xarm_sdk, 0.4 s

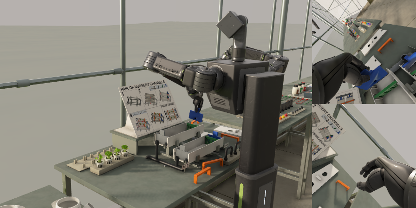R 523 -380 1222, 13 5 -99, 93 34 14, 20, tips 12 23 105, 20 56 105, 5 56 105, -8 34 55, -18 33 49. L 389 -94 1037, 10 3 -99, -18 98 1, 1, tips 12 -31 104, 20 -45 106, 4 -45 106, -9 -36 47, -18 -35 43. Base. Camera -933 1296 1545, 75 -61 -24, -62 -78 2
right.set_servo_cartesian([522.6, -380.1, 1222.3, 172.0, -0.3, 110.0])
right.set_gripper_position(208)
right.move_thumb(12.3, 23.4, 104.6)
right.move_index(20.0, 55.7, 105.2)
right.move_middle(5.5, 55.7, 105.0)
right.move_ring(-8.5, 33.8, 55.4)
right.move_little(-18.2, 33.1, 49.5)
left.set_servo_cartesian([389.5, -94.0, 1037.4, 179.5, 5.9, -169.6])
left.set_gripper_position(11)
left.move_thumb(12.4, -31.1, 103.9)
left.move_index(19.7, -44.7, 105.8)
left.move_middle(4.3, -44.9, 105.9)
left.move_ring(-8.9, -36.3, 47.1)
left.move_little(-18.4, -35.4, 43.0)
base.move(0.0, 0.0, 0.0)

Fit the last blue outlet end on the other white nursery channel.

right.set_servo_cartesian([522.7, -379.8, 1222.4, 172.0, -0.2, 110.0])
right.set_gripper_position(204)
right.move_thumb(12.4, 23.5, 104.6)
right.move_middle(5.5, 55.7, 104.9)
right.move_ring(-8.5, 33.9, 54.7)
right.move_little(-18.0, 33.1, 49.5)
left.set_servo_cartesian([389.7, -95.2, 1028.6, 185.2, 6.1, -170.0])
left.set_gripper_position(0)
left.move_thumb(14.6, -45.1, 98.9)
left.move_index(17.9, -36.7, 102.8)
left.move_middle(4.9, -36.9, 101.5)
left.move_ring(-9.1, -36.6, 47.0)
left.move_little(-18.0, -35.0, 42.9)
base.move(0.0, -0.2, 0.0)
